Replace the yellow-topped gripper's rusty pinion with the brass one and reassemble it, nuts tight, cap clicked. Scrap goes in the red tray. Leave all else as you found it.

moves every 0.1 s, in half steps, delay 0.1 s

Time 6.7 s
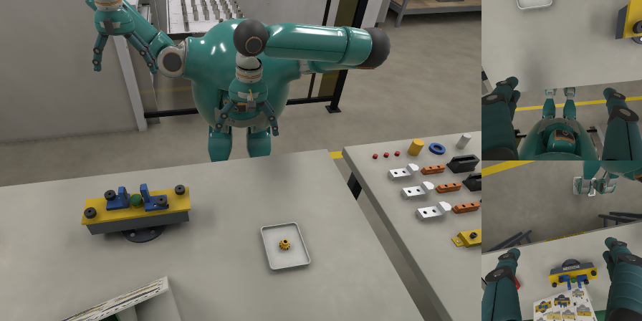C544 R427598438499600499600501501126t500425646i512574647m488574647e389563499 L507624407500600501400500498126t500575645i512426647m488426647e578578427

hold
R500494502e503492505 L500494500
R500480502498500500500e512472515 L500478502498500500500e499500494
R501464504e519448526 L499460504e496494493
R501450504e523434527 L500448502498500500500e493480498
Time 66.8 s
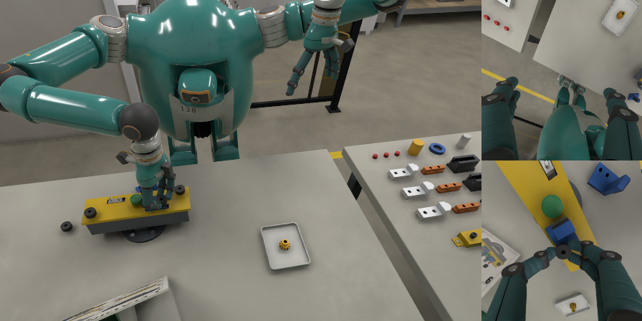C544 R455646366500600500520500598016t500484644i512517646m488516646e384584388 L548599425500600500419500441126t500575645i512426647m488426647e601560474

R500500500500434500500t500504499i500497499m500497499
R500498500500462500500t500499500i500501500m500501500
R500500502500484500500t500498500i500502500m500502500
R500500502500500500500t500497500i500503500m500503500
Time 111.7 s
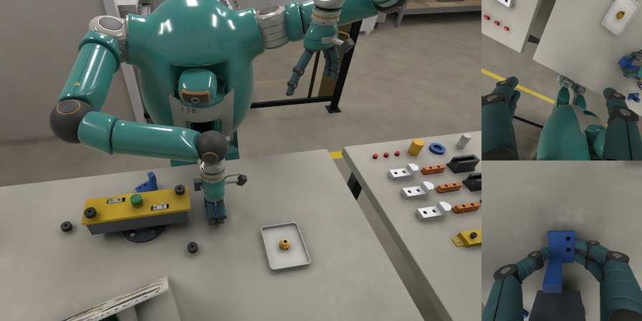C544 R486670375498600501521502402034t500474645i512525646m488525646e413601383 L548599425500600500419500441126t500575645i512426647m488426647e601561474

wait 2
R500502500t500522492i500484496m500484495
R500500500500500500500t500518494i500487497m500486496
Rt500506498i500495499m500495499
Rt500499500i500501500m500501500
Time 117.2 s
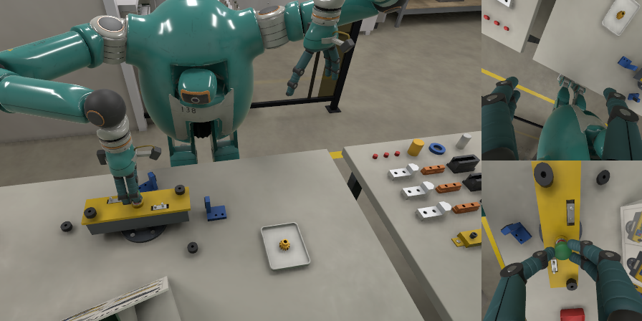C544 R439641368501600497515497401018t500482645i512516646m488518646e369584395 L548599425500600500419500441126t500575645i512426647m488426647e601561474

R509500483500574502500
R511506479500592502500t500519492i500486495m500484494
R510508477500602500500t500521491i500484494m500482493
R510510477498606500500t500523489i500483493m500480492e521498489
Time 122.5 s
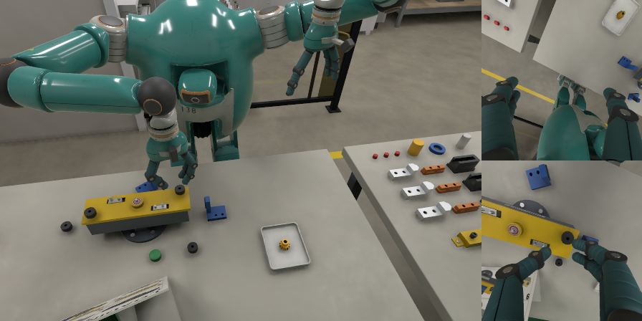C544 R463639375500600500586500551032t500475645i512524646m488524646e390580386 L548599425500600500419500441126t500575645i512426647m488426647e601561474

hold
R500502500500500500500
hold
R500504500
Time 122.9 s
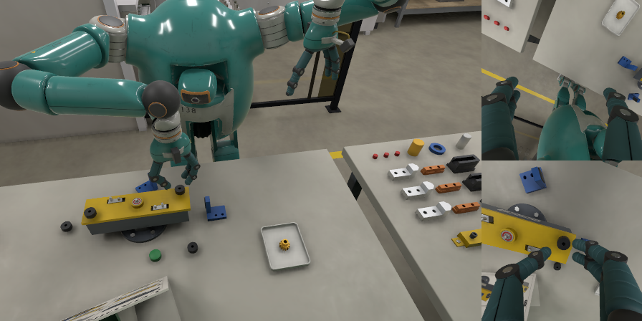C544 R464641377500600500587500550032t500475645i512524646m488524646e390581386 L548599425500600500419500441126t500575645i512426647m488426647e601561474

R502516500
R502530500
R502534500
R500530500t500504500i500497500m500496500
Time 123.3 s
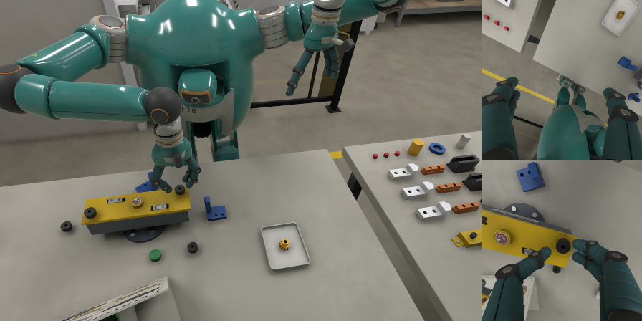C544 R464645377500600500587500550032t500475645i512524646m488524646e390583386 L548599425500600500419500441126t500575645i512426647m488426647e601561474

R500520500t500505500i500496500
Rt500505500i500496500m500495500
Rt500505500i500496500m500496500
Ri500496500m500496500
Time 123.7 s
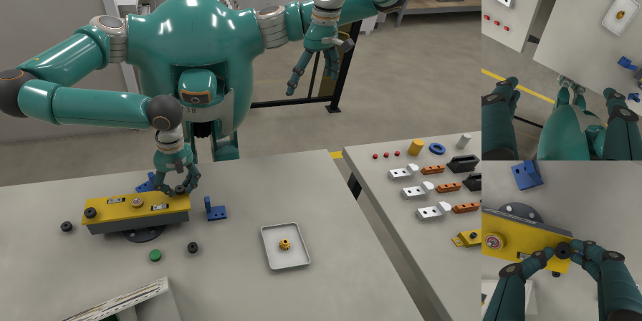C544 R464649377500600500587500550023t500480645i512520646m488520646e390586385 L548599425500600500419500441126t500575645i512426647m488426647e601561474

Rt500503499i500498500
Rt500513495i500491497m500491497
Rt500521490i500484494m500485494
R500500500500496500500m500485494
R500498500500472500500t500518492
R502498500500444500500t500517493i500486495m500487495e502494500
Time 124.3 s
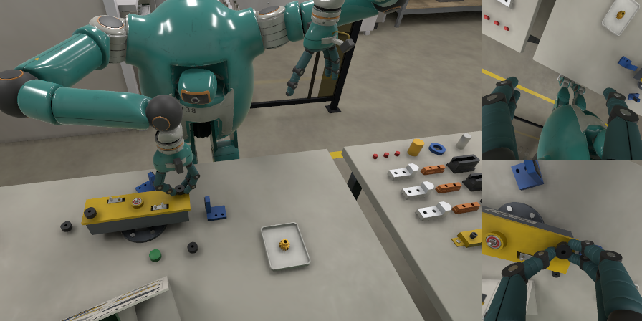C544 R464649377500600500586500551016t500484644i512518646m488516646e390586386 L548599425500600500419500441126t500575645i512426647m488426647e601561474

R502498500500418500500t500516493
R502498500500398500500i500487496m500488496
R502498500500388500500t500515494
R502498500500386498500i500488496m500489496
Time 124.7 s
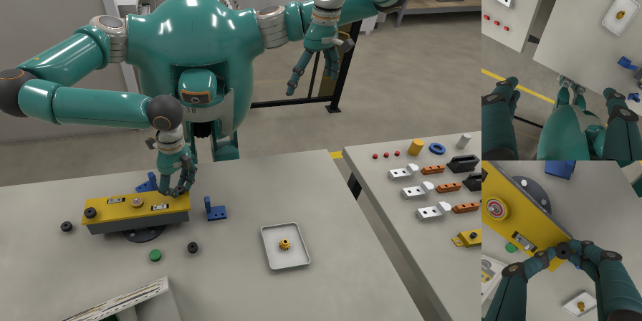C544 R464649377500600500545500589016t500484645i512518646m488516646e391586385 L548599425500600500419500441126t500575645i512426647m488426647e601561474

R500498500500386498500t500514494
R500498500500386500500t500513495i500489496m500490497e502496500
R500498500500386500500t500512495
R500498500500386500500i500490497m500491497
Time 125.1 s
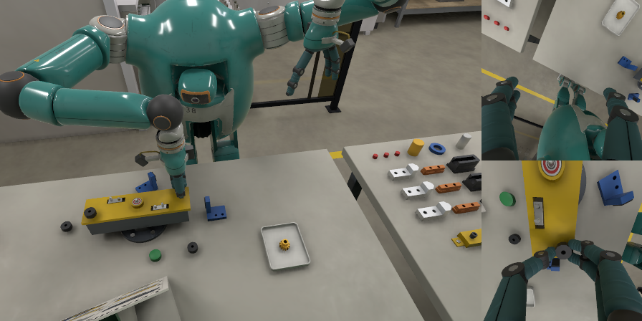C544 R465649377500600500463500593016t500484645i512518646m488516646e391586385 L548599425500600500419500441126t500575645i512426647m488426647e601561474

R500498500500386500500t500511496
R500498500500386500500i500491497m500492497
R500498500500386500500t500510496
R500498500500386500500i500492497m500493497
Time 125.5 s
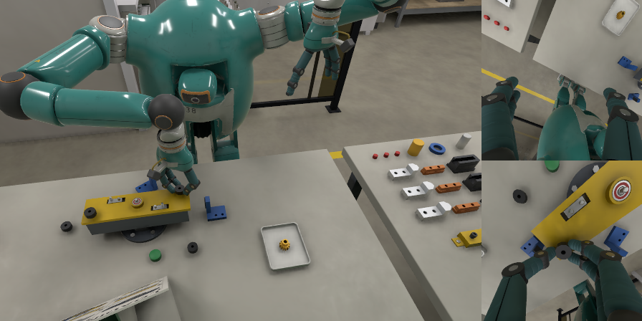C544 R465649377500600500406500534017t500483645i512518646m488516646e391587385 L548599425500600500419500441126t500575645i512426647m488426647e601561474

R500498498500386500500t500509496e498496500
R500498498500386500500t500509497
R498498498500386498500
R500498498502386498500t500511496i500492497m500492497
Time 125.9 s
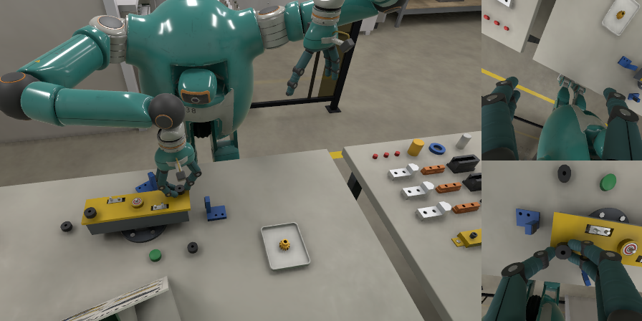C544 R465649378499600500412500452017t500483645i512517646m488516646e391587385 L548599425500600500419500441126t500575645i512426647m488426647e601561474

R500498498500386500500
R500498498500386500500
R500498498500386500500m500493498e498496502
R500498498500388498500
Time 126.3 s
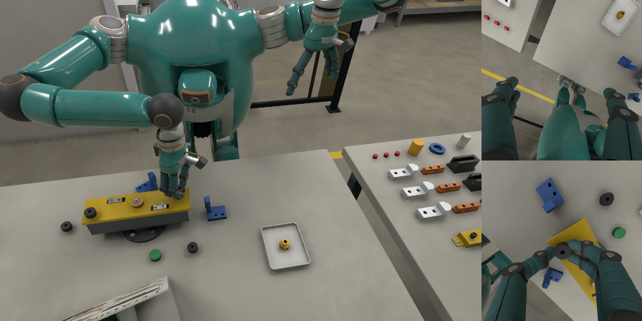C544 R464649378500600500478500402017t500482645i512517646m488516646e391588385 L548599425500600500419500441126t500575645i512426647m488426647e601561474

R500498498500394498500
R500498498502406500500t500509497i500494498m500495498
R500498500500434500500t500503499i500498499m500498499
R502498500500462500500t500499500i500501500m500501500
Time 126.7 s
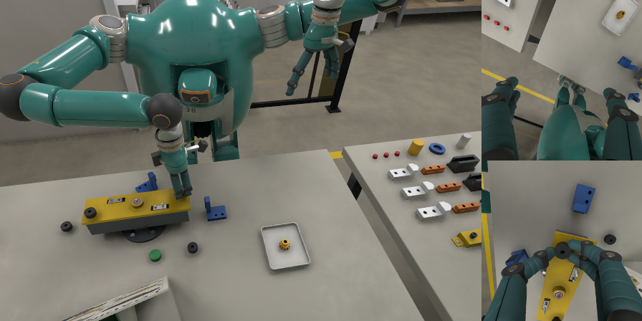C544 R464648378500600500553500415017t500482645i512517646m488516646e390588386 L548599425500600500419500441126t500575645i512426647m488426647e601560474

R502500500500484500500t500498500i500502500m500502500
R500500500500500500500t500497500i500503500m500503500
R500500500500524500500t500496500i500504500m500505500
R500500500500548500500t500495500i500504500m500506500
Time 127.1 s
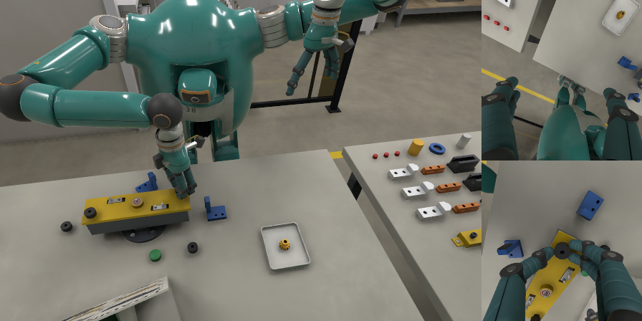C544 R464648378500600500566500425022t500479646i512519646m488518646e390588386 L548599425500600500419500441126t500575645i512426647m488426647e601560474

R502500502500578500500i500504500m500505500
R502500502500602500500e502492498
R502500500500610500500
R502500500500612500500m500501500
